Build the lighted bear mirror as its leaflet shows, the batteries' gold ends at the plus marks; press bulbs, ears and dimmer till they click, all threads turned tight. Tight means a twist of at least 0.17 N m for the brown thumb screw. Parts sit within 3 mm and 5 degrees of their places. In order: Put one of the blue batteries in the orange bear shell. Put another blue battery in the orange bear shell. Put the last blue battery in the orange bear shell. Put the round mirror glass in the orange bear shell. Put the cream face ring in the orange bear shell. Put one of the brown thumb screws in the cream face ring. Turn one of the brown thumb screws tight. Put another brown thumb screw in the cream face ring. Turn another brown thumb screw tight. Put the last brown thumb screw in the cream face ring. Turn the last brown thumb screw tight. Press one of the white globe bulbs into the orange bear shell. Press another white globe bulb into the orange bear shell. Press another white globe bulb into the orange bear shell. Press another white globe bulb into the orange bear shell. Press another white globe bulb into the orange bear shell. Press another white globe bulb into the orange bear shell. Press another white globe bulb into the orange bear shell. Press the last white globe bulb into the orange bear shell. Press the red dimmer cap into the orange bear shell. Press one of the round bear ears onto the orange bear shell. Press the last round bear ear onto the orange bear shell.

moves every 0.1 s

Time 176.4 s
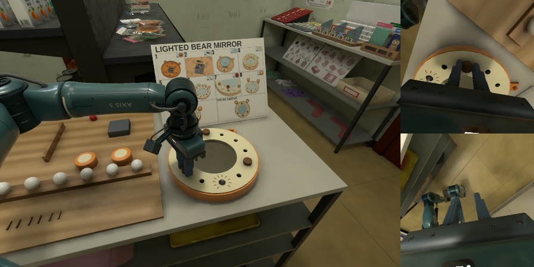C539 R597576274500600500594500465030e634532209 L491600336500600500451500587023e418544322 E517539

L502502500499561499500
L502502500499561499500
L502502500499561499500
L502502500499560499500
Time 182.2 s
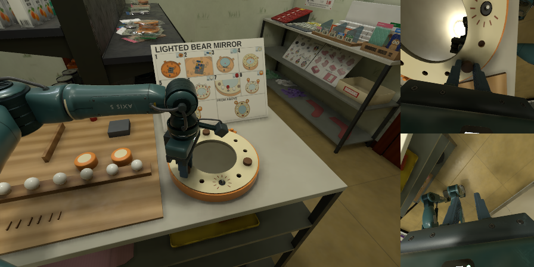C539 R597576274500600500594500465030e634532209 L492601336500600500474500403024e418545322 E517539

hold
L500500500500504500500
L500500500500524500495
L500500500500546499500e500496500
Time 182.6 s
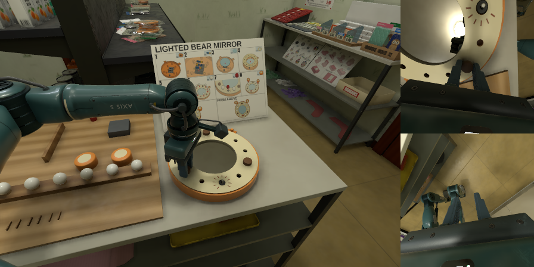C539 R597576274500600500594500465030e634532209 L492601336500600500460500408024e418545322 E517539

L500500500500557499500
L500500500500559500500
L500500500500559500500
L501500500500558499500
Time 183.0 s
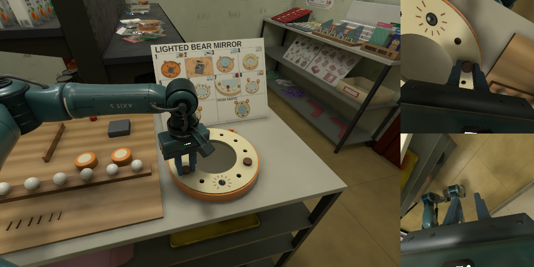C539 R597576274500600500594500465030e634532209 L491601336500600500404500471024e418544322 E517539

L501500500500558499500
L501500500500559499500e499496500
L501500500500560499500
L501499500500558499500
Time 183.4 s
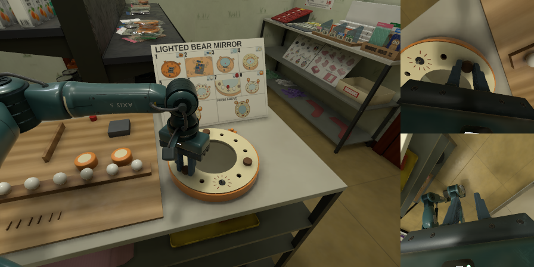C539 R597576274500600500594500465030e634532209 L491601336499600500416500555024e418543322 E517539

L501499500500558499500
L501499500500558498500
L502499500499559498500
L502499500499560499500e499498500
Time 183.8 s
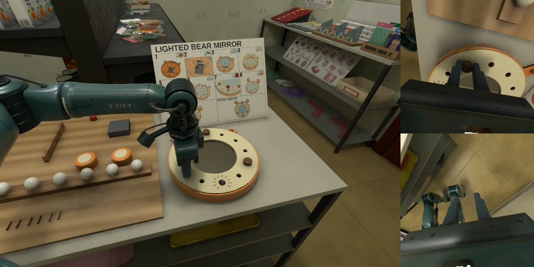C539 R597576274500600500594500465030e634532209 L491601336500600500476500597024e418544322 E517539

L502499500500560499500
L501499500500559499500
L501499500500558499500
L501499499500559499500
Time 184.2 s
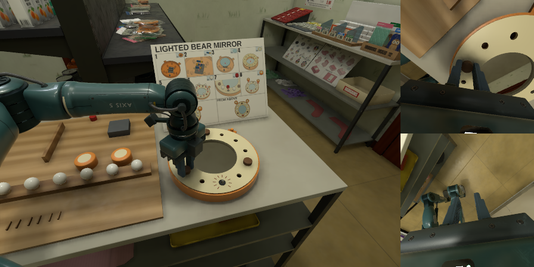C539 R597576274500600500594500465030e634532209 L491601336500600500568500574024e418543322 E517539

L501499499500559499500e500497500
L501499499500559499500
L501499499500559499500
L501499499500559499500
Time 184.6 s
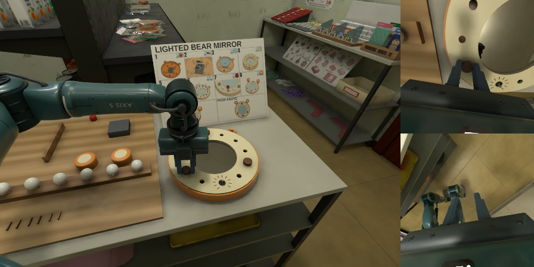C539 R597576274500600500594500465030e634532209 L491601336500600500600500495024e418543322 E517539

L500499499500559500500
L500499499500559500500e499497500
L500499499500559500500
L500499499499555500500
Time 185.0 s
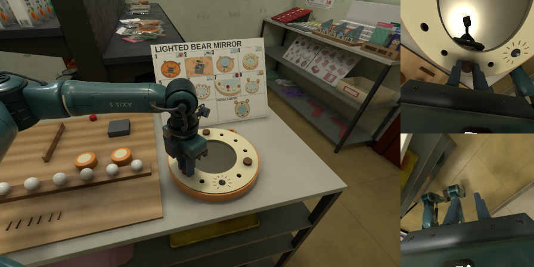C539 R597576274500600500594500465030e634532209 L492601336500600500560500420024e418542322 E517539

L500499499499534500500
L500499499500513500500
hold
hold
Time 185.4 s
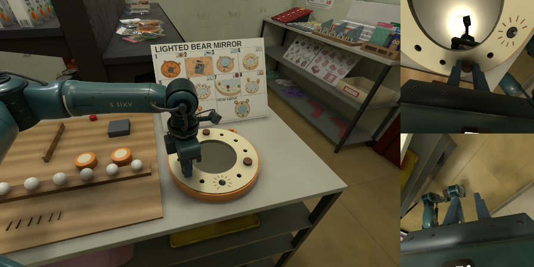C539 R597576274500600500594500465030e634532209 L492601336500600500533500405024e418542322 E517539

L500499500500499500510
hold
hold
hold
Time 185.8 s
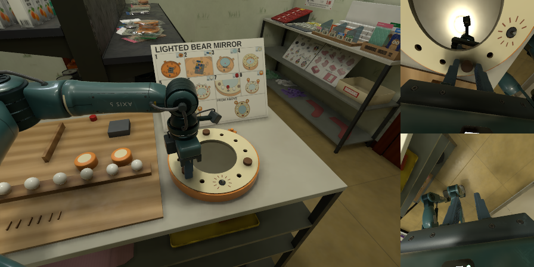C539 R597576274500600500594500465030e634532209 L492600336500600500533500406034e418542322 E517539

L499500500500487500500
L500500500500463500500
L500501500500446500500e500500500
L500501500500440500500
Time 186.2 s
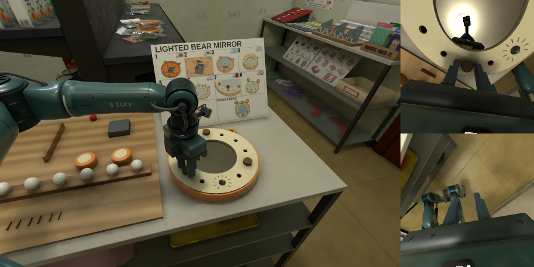C539 R597576274500600500594500465030e634532209 L492601336500600500572500431034e418543322 E517539

L500500500500440500500
L500500500499440500500
L500500500499440500500e500499500
L500500500500440501500
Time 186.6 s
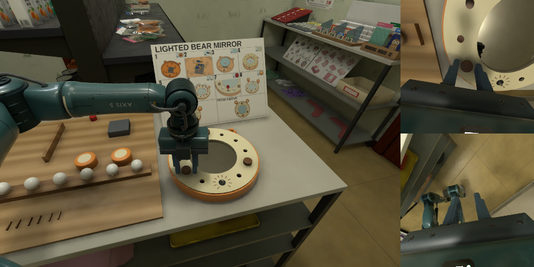C539 R597576274500600500594500465030e634532209 L492601336501600499599500513034e418543322 E517539

L500500500500439501500
L500500500500440500500
L499500500500440500500e500498500
L500500500500440500500
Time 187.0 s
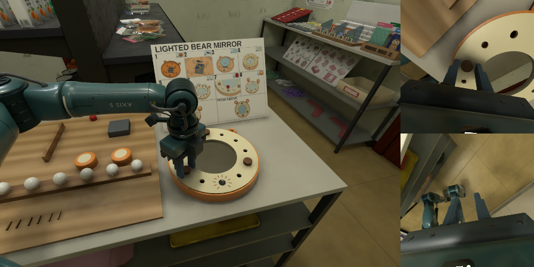C539 R597576274500600500594500465030e634532209 L492600336500600500551500586034e418543322 E517539

L500500500500440500500
L500500500500439501500
L500500500500440501500
L500500500500440500500
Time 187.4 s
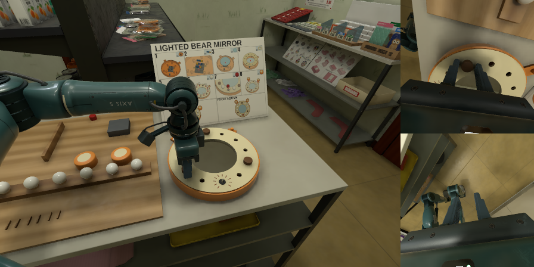C539 R597575274500600500594500465030e634531209 L492600336500600500466500594034e418543322 E517539

L500500500500439500500
L500500500500440500500e500497500
L500500500500440501500
L500500500500440501500
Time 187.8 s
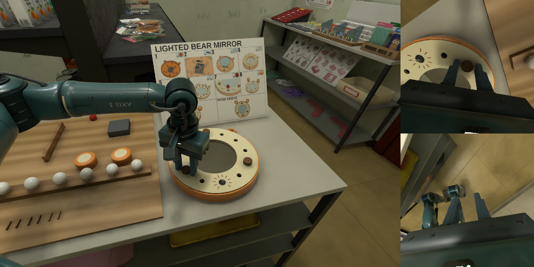C539 R597576274500600500594500465030e634531209 L492600336500600500409500542034e418543322 E517539

L500501500500440500500
L500500500500440500500
L500500500500453500487
L500500500500477500500
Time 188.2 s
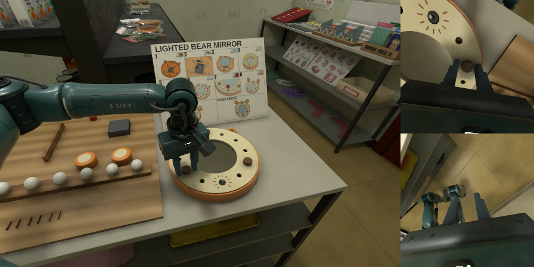C539 R597576274500600500594500465030e634532209 L492600336501600500412501452032e417544322 E517539

hold
hold
L500500500500500500495
hold
L500500500500514500500
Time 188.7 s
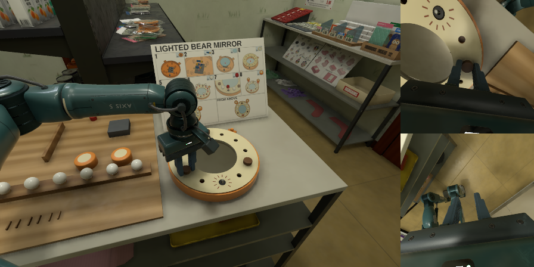C539 R597576274500600500594500465030e634532209 L491600336501600500414501449024e417545322 E517539

L500500500500538500500
L500500500500554500500e502495501
L500500500500559500500
L500500500500560500500
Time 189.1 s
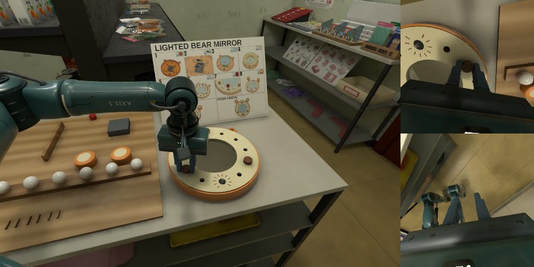C539 R597575274500600500594500465030e634531209 L491600336500600500403500524024e418543322 E517539

L500500500500561500500
L500500500500561499500
L500500500500561499500
L500500500500560499500e501497500
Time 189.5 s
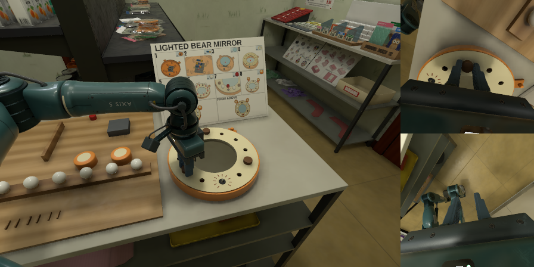C539 R597575274500600500594500465030e634531209 L491600336500600500459500591024e418543322 E517539

L500500500500560499500
L500500500500561499500
L500500500500560500500
L500500500500561500500
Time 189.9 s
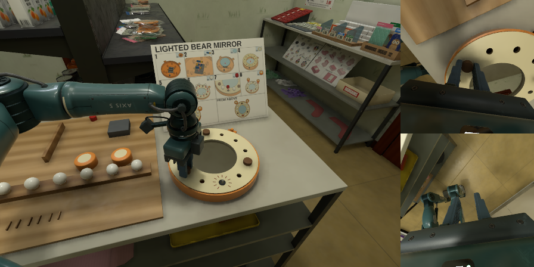C539 R597576274500600500594500465030e634532209 L491601336500600500545500589024e417543322 E517539

L500500500500561500500
L500500500500560500500e499497500
L500500500500560499500
L500500500500560499500
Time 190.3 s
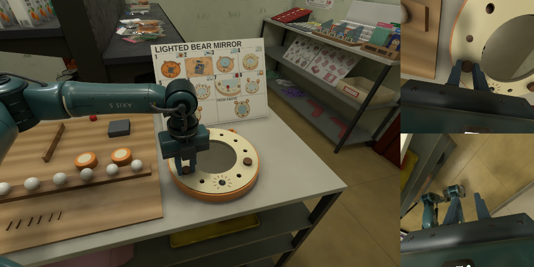C539 R597576274500600500594500465030e634532209 L491601336500600500598500520024e418543322 E517539

L500500500500560499500
L500500500500560500500
L500500500500560500500e499497500
L500499500500560499500
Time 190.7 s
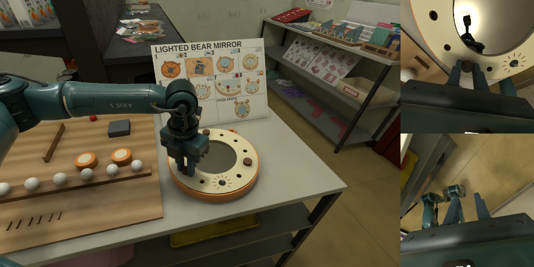C539 R597576274500600500594500465030e634532209 L491601336500600500577500437024e418543322 E517539

L500499500500561499500
L500499500500548499500
L500499500500523500500
hold
